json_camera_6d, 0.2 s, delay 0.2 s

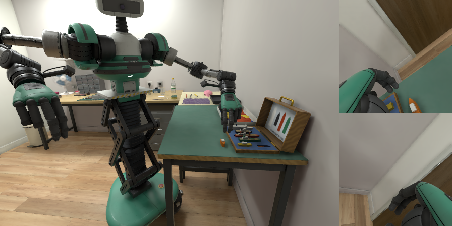R -269 49 365, 22 97 13, 70 -6 -71, 21, tips 14 29 124, 24 65 125, 7 65 126, -10 40 66, -21 39 60. L 237 54 647, 4 95 31, 13 -31 94, 66, tips 15 -6 124, 23 -87 125, 6 -87 125, -10 -40 66, -21 -39 59. Base. Camera 347, -4 -95 -30
{"right": {"position": [-0.269, 0.049, 0.365], "rotation": [0.680, -0.247, 0.690, 0.700, -0.063, -0.712], "gripper": 0.021, "thumb": [0.014, 0.029, 0.124], "index": [0.024, 0.065, 0.125], "middle": [0.007, 0.065, 0.126], "ring": [-0.010, 0.040, 0.066], "little": [-0.021, 0.039, 0.060]}, "left": {"position": [0.237, 0.054, 0.647], "rotation": [-0.990, -0.002, 0.141, 0.134, -0.308, 0.942], "gripper": 0.066, "thumb": [0.015, -0.006, 0.124], "index": [0.023, -0.087, 0.125], "middle": [0.006, -0.087, 0.125], "ring": [-0.010, -0.040, 0.066], "little": [-0.021, -0.039, 0.059]}, "base": [0.000, 0.000, 0.000]}

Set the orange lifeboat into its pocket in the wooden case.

{"right": {"position": [-0.269, 0.049, 0.365], "rotation": [0.678, -0.247, 0.692, 0.701, -0.065, -0.710], "gripper": 0.021, "thumb": [0.014, 0.029, 0.124], "index": [0.024, 0.065, 0.125], "middle": [0.007, 0.065, 0.125], "ring": [-0.010, 0.041, 0.066], "little": [-0.021, 0.040, 0.060]}, "left": {"position": [0.231, 0.060, 0.644], "rotation": [-0.990, -0.004, 0.141, 0.135, -0.307, 0.942], "gripper": 0.066, "thumb": [0.015, -0.006, 0.125], "index": [0.023, -0.087, 0.125], "middle": [0.006, -0.087, 0.125], "ring": [-0.010, -0.040, 0.066], "little": [-0.021, -0.040, 0.059]}, "base": [0.000, 0.000, 0.000]}
